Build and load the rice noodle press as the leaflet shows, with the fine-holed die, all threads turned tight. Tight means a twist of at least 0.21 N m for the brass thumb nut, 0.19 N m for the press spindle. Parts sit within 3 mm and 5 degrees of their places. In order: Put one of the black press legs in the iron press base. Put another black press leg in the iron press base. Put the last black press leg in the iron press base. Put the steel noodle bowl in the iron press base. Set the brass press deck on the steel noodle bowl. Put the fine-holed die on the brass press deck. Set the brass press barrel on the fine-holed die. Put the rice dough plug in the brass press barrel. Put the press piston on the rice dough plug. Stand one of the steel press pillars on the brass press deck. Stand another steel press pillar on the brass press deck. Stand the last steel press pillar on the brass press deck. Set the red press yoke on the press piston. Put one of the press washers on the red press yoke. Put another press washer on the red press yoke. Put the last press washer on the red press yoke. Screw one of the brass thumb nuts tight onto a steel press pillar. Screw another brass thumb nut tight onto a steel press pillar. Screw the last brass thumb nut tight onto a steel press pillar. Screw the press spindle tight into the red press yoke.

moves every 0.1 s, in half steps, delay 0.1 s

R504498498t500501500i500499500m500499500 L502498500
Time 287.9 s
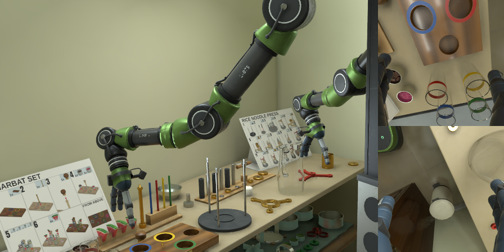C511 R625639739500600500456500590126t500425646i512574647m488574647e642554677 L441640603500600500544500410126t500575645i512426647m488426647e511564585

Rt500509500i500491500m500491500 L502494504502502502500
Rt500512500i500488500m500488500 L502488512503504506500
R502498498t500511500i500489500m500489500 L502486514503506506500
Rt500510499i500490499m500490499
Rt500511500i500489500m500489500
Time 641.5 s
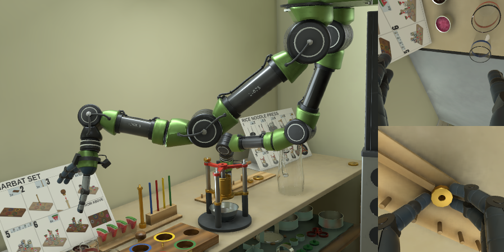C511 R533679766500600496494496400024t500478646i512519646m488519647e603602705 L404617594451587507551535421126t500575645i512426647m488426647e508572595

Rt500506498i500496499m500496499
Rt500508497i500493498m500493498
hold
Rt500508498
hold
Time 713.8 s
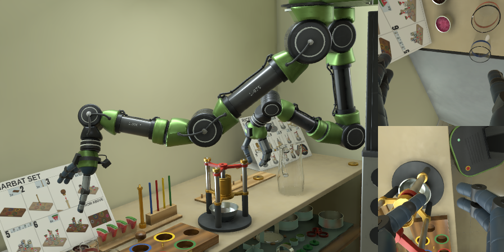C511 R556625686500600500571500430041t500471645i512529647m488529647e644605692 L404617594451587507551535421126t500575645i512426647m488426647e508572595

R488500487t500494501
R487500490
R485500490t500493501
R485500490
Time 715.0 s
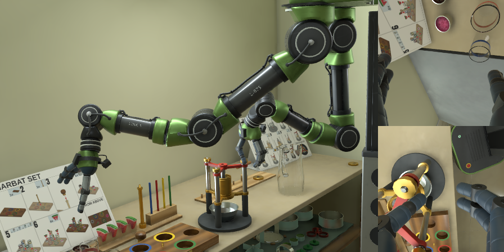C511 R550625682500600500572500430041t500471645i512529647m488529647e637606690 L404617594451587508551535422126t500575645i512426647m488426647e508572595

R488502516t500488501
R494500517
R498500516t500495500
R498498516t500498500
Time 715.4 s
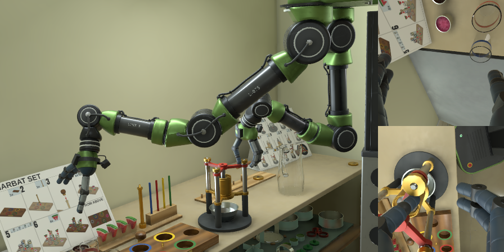C511 R547625684500600500572500431051t500461646i512529647m488529647e636607690 L404618594452587508551535421126t500575645i512426647m488426647e508572596

R498498514t500502500
R496498515t500504500
R498500514t500505500
R502500514t500505500
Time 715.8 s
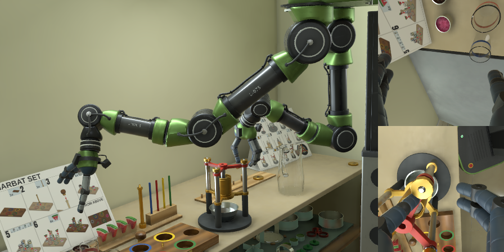C511 R546625687500600500572500430050t500462646i512529647m488529647e635607689 L404617594451587508551535421126t500575645i512426647m488426647e508572595

R506500515t500505500
R510498515t500504499
R512500517t500504499
R514500518
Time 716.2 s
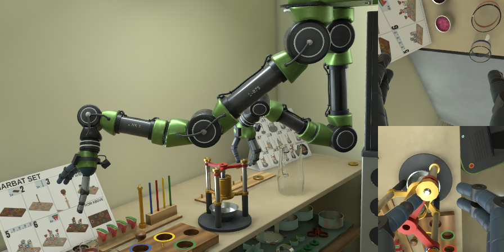C511 R546625689500600500572500431046t500466646i512529647m488529647e636607689 L404618594452587508551535422126t500575645i512426647m488426647e508572595

R514500518t500505499
R516500512
R517498508
R519498506t500505499
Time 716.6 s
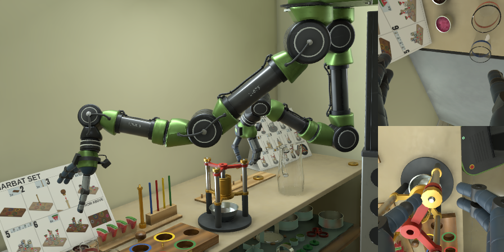C511 R547625691500600500572500431046t500466646i512529647m488529647e637606689 L404617594452587507551535421126t500575645i512426647m488426647e508572595

R521500505
R523500505t500507499
R523500505t500508499
R523500503t500509499
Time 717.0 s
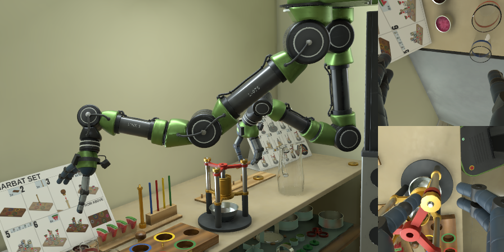C511 R549625692500600500572500430047t500465646i512529647m488529647e640606689 L404618594452587508551535421126t500575645i512426647m488426647e508572595

R520500497t500509499
R517498494
R517498490t500508499
R519500488t500509499
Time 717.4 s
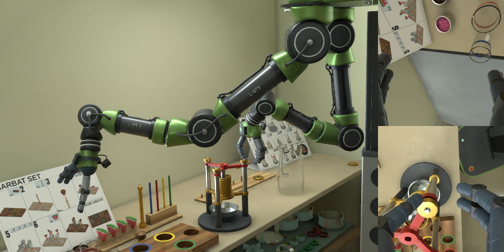C511 R552625693500600500572500430046t500466646i512529647m488529647e642606690 L404618594452587507551535421126t500575645i512426647m488426647e508572595

R521500487
R502498500500500500500t500512498
Rt500513498
R492498501t500509498
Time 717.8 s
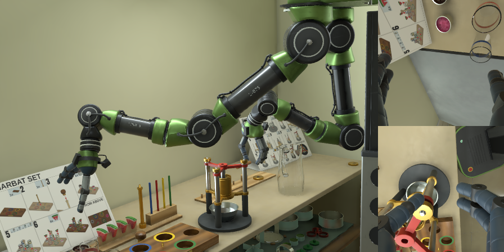C511 R553625692500600501571500430041t500471645i512529647m488529647e644606690 L404617594451587507551535421126t500575645i512426647m488426647e508572595

hold
Rt500502499
Rt500500499
R499500496498494500500t500501501i500497500m500496500
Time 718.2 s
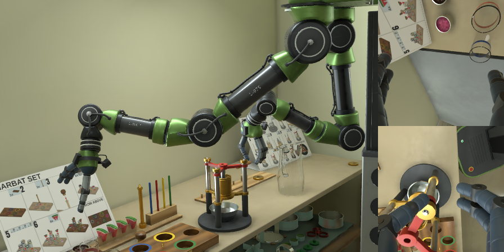C511 R553625693500600501571500430037t500475644i512529647m488529647e643606690 L404617594451587507551535421126t500575645i512426647m488426647e508572595

R504498503498482500500t500501501m500498500
R505498511498466500500t500504500i500495499m500495499
R498500516498456500500t500507498i500493498m500494498
R486500518498452502500t500497501i500499500m500499500
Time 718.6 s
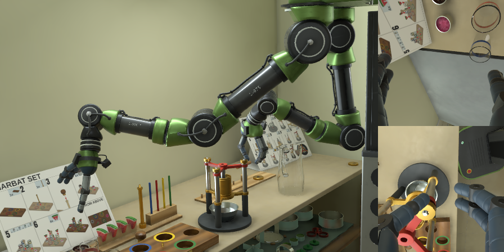C511 R553625694500600500578500438032t500477645i512525646m488526646e644606690 L404617594451587507551535421126t500575645i512426647m488426647e508572595

R477498513498454502500
R470498506500454502500t500490502
R458500489500454502500t500490502
R453500476500456502500t500492501
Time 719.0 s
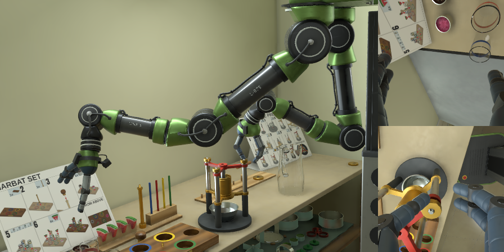C511 R550625696500600499592500460033t500475645i512525646m488525646e644606688 L405617594451587507551535421126t500575645i512426647m488426647e508572595

R464500474500468500500
R482498484t500501500
Rt500504500
hold
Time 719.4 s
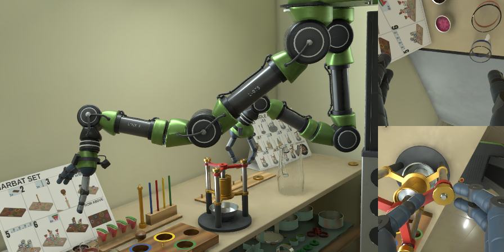C511 R544625693501600500597499476038t500470646i512525646m488525646e639606688 L404618594452587508551535421126t500575645i512426647m488426647e508572595

hold
R502500502
hold
hold
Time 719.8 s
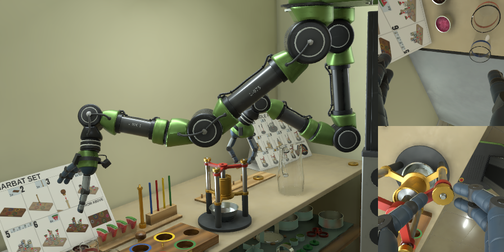C511 R544625693500600499597500476035t500473646i512525646m488525646e639606688 L404617594451587507551535421126t500575645i512426647m488426647e508572595

R502502502
hold
hold
hold
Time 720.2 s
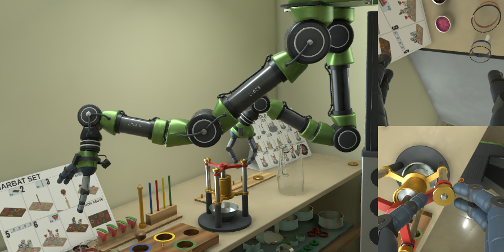C511 R544625693500600499597500476035t500473646i512525646m488525646e639606688 L404617594451587507551535421126t500575645i512426647m488426647e508572595

Rt500502499i500499500
Rt500506499i500495500m500496500
hold
Rt500504500i500495500m500496500
Rt500504500i500501500m500496500
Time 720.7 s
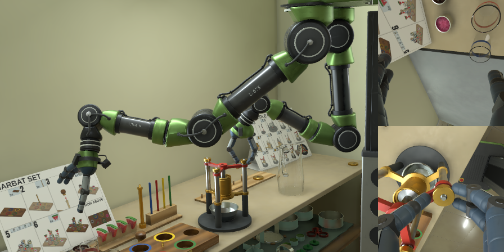C511 R544625693500600499597500476027t500478645i512523647m488522646e639606688 L404618594451587507551535421126t500575645i512426647m488426647e508572595

Rt500504501m500496501
Rt500504500m500496500
Rt500504500m500499500
Rt500505498i500494499m500495498
Rt500513494i500487496m500488495
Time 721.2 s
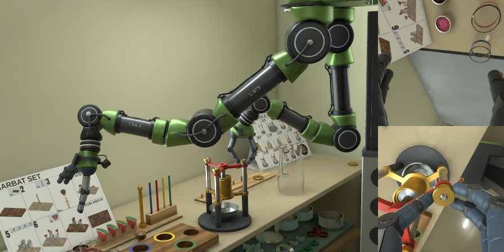C511 R544625693500600499597500476022t500483646i512523647m488520647e639606688 L404618594452587507551535421126t500575645i512426647m488426647e508572595

Rt500521489i500481493m500481492
Rt500520490i500483494m500482493
Rt500517493i500485495m500485495
Ri500484495
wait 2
R502498502500516502500
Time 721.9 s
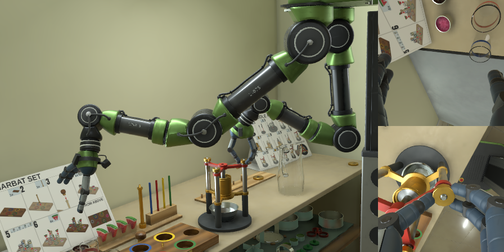C511 R544625693500600499597499476018t500484644i512522646m488517646e639606688 L404618594451587508551535421126t500575645i512426647m488426647e508572595

R502498504500532502500
R504498501500546500500t500518491m500484494
R504498501500550500500t500517492m500485495
R504498501500550500500t500518491m500485494
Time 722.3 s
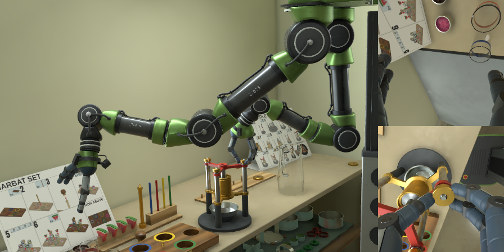C511 R544625693500600499592500460018t500484644i512521646m488517646e639606688 L404618594452587508551535421126t500575645i512426647m488426647e508572595

R504498501500550500500t500521490i500482494m500483494
R504498501500550500500t500517492i500485495m500487495
R504498501500552500500
R504498501500552500500t500520491i500483494m500485494
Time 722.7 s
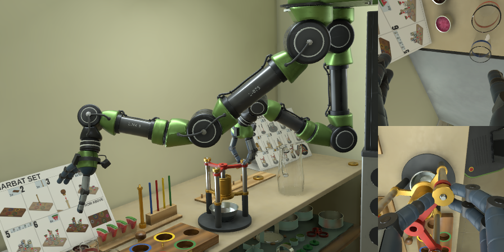C511 R544625693500600499577499436018t500484644i512521646m488516646e636607689 L404618594452587507551535421126t500575645i512426647m488426647e508572595

R504498499500552500500t500523489i500481493m500483493
R504498499500550500500t500526487i500479492m500481492
R506498499500550500500
R506496499500550500500m500484493
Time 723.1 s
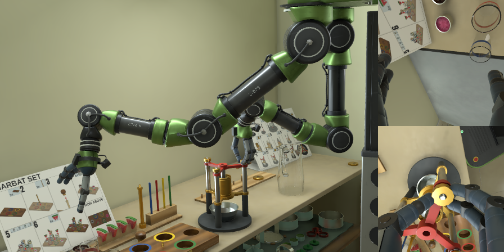C511 R544625693500600499555500417017t500484644i512520646m488514645e632607688 L404618594452587507551535421126t500575645i512426647m488426647e508572595

R506496499500552498500
R506496497500552498500
R506498497500550498500
R506498497500536500500
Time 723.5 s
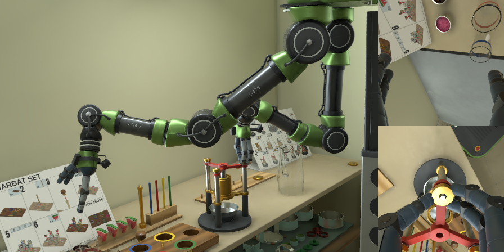C511 R544625694500600499529499404017t500483644i512520646m488514645e627607688 L404618594452587507551535421126t500575645i512426647m488426647e508572595

hold
hold
hold
hold
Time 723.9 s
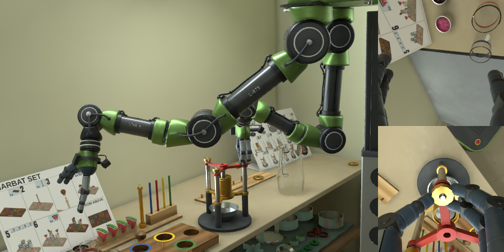C511 R544625694499600500518500402017t500483644i512520646m488514645e625607687 L404618594452587507551535421126t500575645i512426647m488426647e508572595

R504498499500500500500
hold
hold
hold
R502498500
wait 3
R502498500500500500500
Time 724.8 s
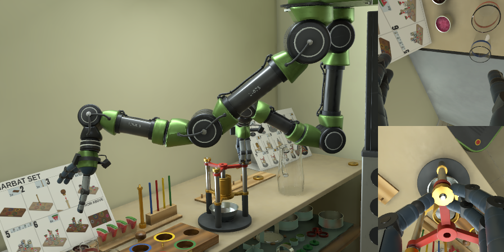C511 R544625694500600500519500402016t500484644i512521646m488514645e625607687 L404617594451587507551535421126t500575645i512426647m488426647e508572595

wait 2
Ri500478491m500486494
Rt500521490i500482493m500489495
Rt500508497i500493498m500496499
Rt500499500i500501500m500501500
Rt500498500i500502500m500502500
Rt500497500i500503500m500503500
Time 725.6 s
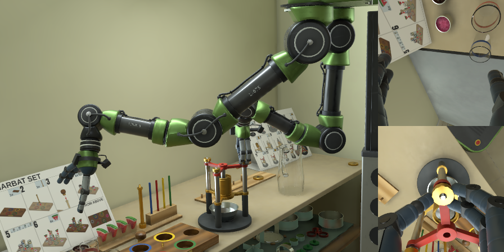C511 R544625694500600500519500402020t500482645i512522646m488515646e625607687 L404617594451587507551535421126t500575645i512426647m488426647e508572595

Rt500497500i500503500m500504500
R504500501t500494500i500504500m500508500
Ri500502500m500507501
Rt500496501i500499500
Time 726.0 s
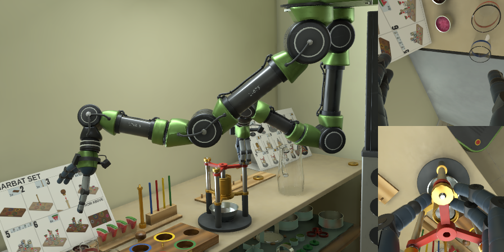C511 R544625694500600500519500402029t500477645i512526646m488521645e625607687 L404618594452587508551535421126t500575645i512426647m488426647e508572595

Ri500499500
Ri500499500
Rm500501500
R502500500500498500500
R504498498500478500500
R505498495500454500500
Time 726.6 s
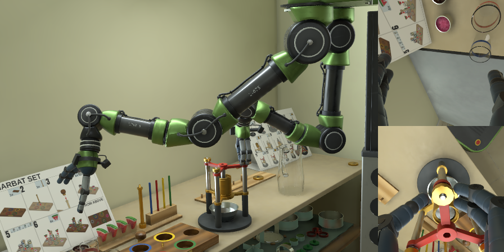C511 R544625694500600500519500402034t500474646i512525646m488525646e625607687 L404618594452587508551535421126t500575645i512426647m488426647e508572595

R506496497500432500500
R506496499500422500500
R504498499500420500500
R502498500498420502500
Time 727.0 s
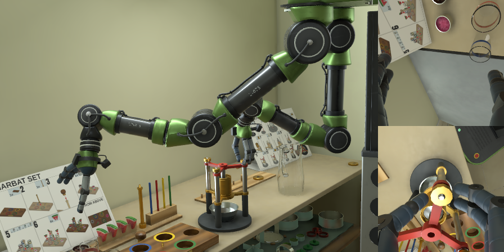C511 R544625693501600500553499415034t500474646i512525646m488525646e630607688 L404617594451587508551535421126t500575645i512426647m488426647e508572595

R502500500498420502500
R502500500498418502500
R502500500500418502500
R502498500500422502500
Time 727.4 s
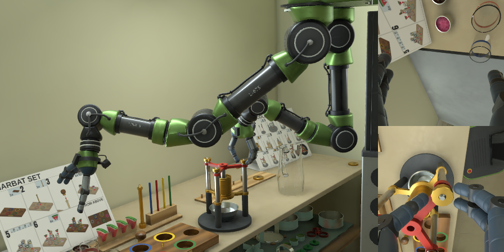C511 R544625693501600499585499447034t500474646i512525646m488525646e636607689 L404618594452587508551535421126t500575645i512426647m488426647e508572595

R502498502500442502500
R502498502
hold
hold
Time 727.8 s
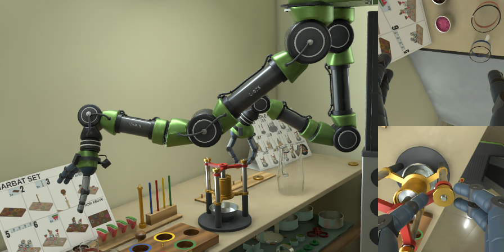C511 R544625693500600500597500476034t500474646i512525646m488525646e639606688 L404617594451587507551535421126t500575645i512426647m488426647e508572595

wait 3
R504498499
hold
R504498499
hold
hold
Rt500505500i500495500m500496500
hold
Rt500505500m500496500
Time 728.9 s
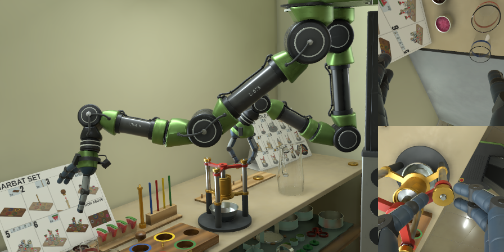C511 R544625693500600500597500476032t500475646i512525646m488524646e639606688 L404618594452587507551535421126t500575645i512426647m488426647e508572595

Rt500505500i500501500m500496500
Rt500505500i500501500m500496500
Rt500505500m500496500
Rt500500499m500496500
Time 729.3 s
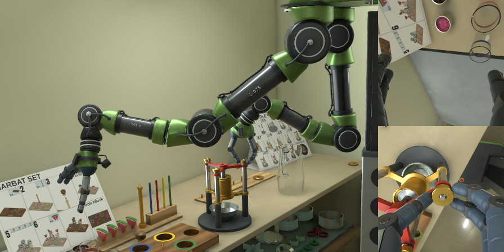C511 R544625693500600500597500476023t500481646i512524647m488519646e639606688 L404617594451587507551535421126t500575645i512426647m488426647e508572595

Rt500504498i500496499m500498499
Rt500515493i500488496m500490496
Rt500525488i500480493m500482492
Rt500528486i500478492m500479491
R504498501t500526487m500480492
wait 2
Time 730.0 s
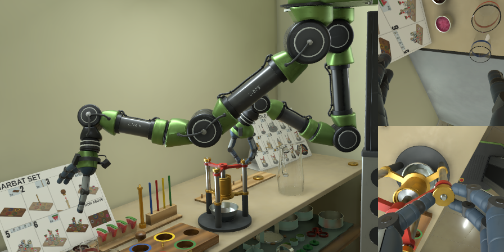C511 R544625693500600500597500476018t500484644i512522646m488516646e639606688 L404618594452587507551535421126t500575645i512426647m488426647e508572595

R504498501500516500500
R504498501500532500500
R504498501500544500500
R506498501500550502500
R506498501500552500500
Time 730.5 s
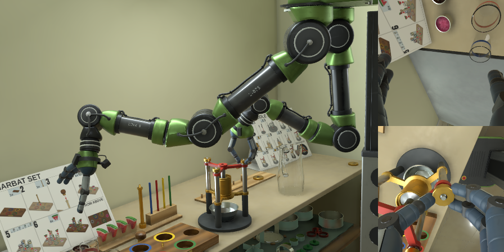C511 R544625693500600499593499464018t500484644i512521646m488516646e639606688 L404618594452587507551535421126t500575645i512426647m488426647e508572595

R506498501500552500500
R506498503500542500500
R508498503500532500500i500479492m500487494
R508498503500524500500
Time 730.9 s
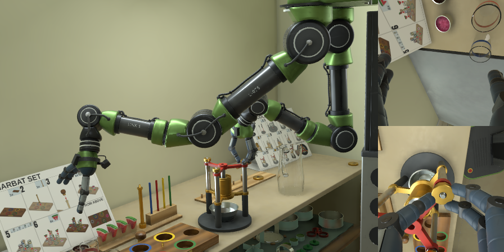C511 R543625693500600499580500441014t500485644i512521646m488511644e636607689 L404618594452587508551535422126t500575645i512426647m488426647e508572595

R504498501500498500500
Rm500489495
hold
hold
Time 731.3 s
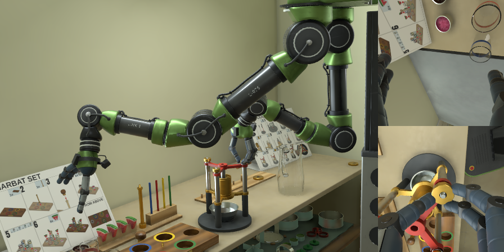C511 R543625693500600499578500438014t500485644i512521646m488511644e635607689 L404618594452587508551535421126t500575645i512426647m488426647e508572595

hold
R502500502500500500500
hold
R504498501i500477491m500490496
hold
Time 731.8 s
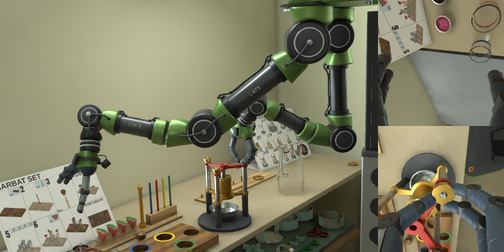C511 R543625693500600499579499439014t500485644i512522646m488511644e635607689 L404618594452587508551535421126t500575645i512426647m488426647e508572595

R502500502500500500500
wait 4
Rt500514494i500486496m500494498
Rt500501500i500498500m500499500
Rt500499500i500501500m500501500
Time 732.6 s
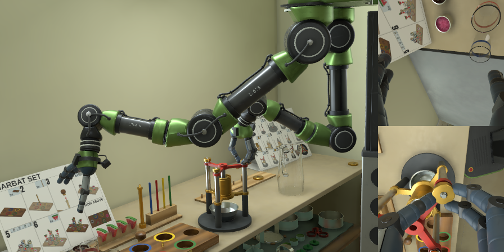C511 R543625693501600499580499440015t500485644i512523646m488511645e635607688 L404618594451587508551535421126t500575645i512426647m488426647e508572595

Rt500497500i500502500m500502500
Rt500497500i500503500m500503500
R504500501t500491500i500507500m500510501
Rt500482501i500516500m500523501
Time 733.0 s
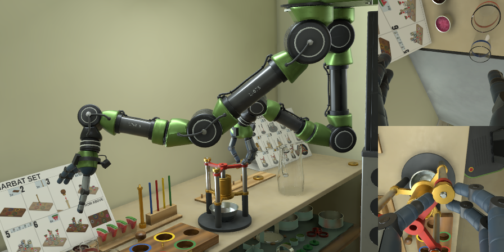C511 R543625693500600499579499439021t500482644i512526647m488514645e635607688 L404618594452587508551535421126t500575645i512426647m488426647e508572595

Rt500476501i500522500m500531501
Rt500473501i500526500m500532500
R502498500t500472500i500526500m500529500
Rt500476500i500520500m500522500
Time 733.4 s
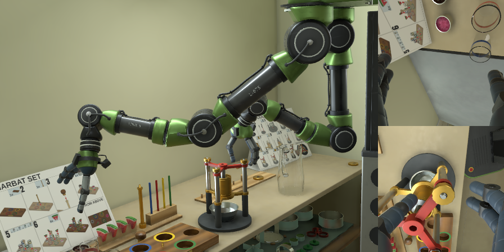C511 R543625693500600499579499439077t500454646i512551647m488547646e635607689 L404617594451587507551535421126t500575645i512426647m488426647e508572595

hold
Ri500503499
hold
R504492501
R506478501500502502500
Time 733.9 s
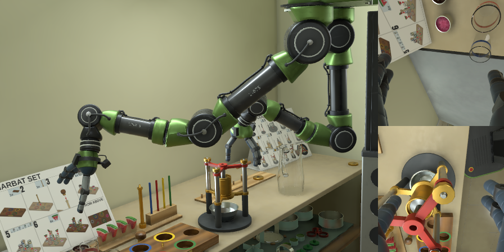C511 R543625693500600499579499439112t500435646i512565647m488564647e635607689 L404618594452587507551535421126t500575645i512426647m488426647e508572595

R507460505500506502500
R508444513500514500500
R509440539500526500500
R514452579500542500500
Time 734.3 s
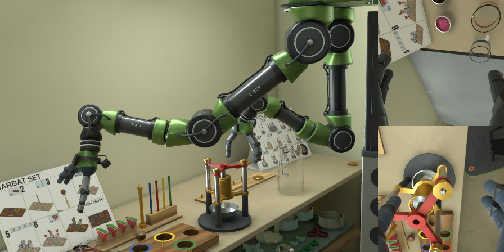C511 R544620693499600499578500437112t500435646i512564646m488564647e633607688 L404617594451587507551535421126t500575645i512426647m488426647e508572595

R517474619500554500500
R523498648500562500500
R525518662500564500500
R528534670500562498500
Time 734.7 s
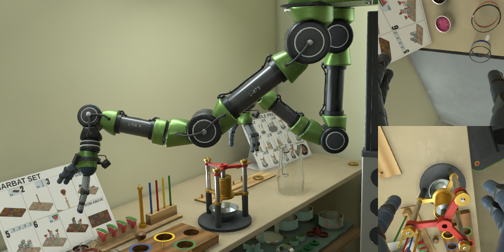C511 R546615709499600499559500419112t500435646i512565646m488564647e628607688 L404618594452587508551535421126t500575645i512426647m488426647e508572595

R526542670502560498500
R526548670502560500500
R526552668502560500500
R526556668502558500500
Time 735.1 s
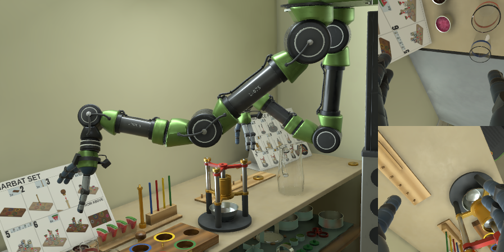C511 R549621736500600498528498404112t500435646i512565646m488564647e624607690 L404617594451587508551535421126t500575645i512426647m488426647e508572595

R526558668504558499500
R525560666504558499500
R525560666504558499500
R525562664502560500500
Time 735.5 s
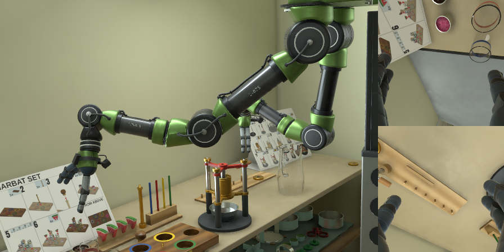C511 R553630763499600498495498400112t500435646i512565646m488564647e616606697 L404617594451587508551535421126t500575645i512426647m488426647e508572595

R525564662502560500500
R524566654502560500500
R522564638502556500500
R518560609502550500500
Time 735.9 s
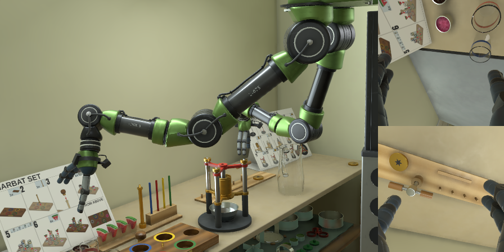C511 R557640790499600498462498407113t500435646i512565646m488564647e608601711 L404617594451587507551535421126t500575645i512426647m488426647e508572595

R512554577504540499500
R508548543502528500500
R505538520
R503522506502506500500
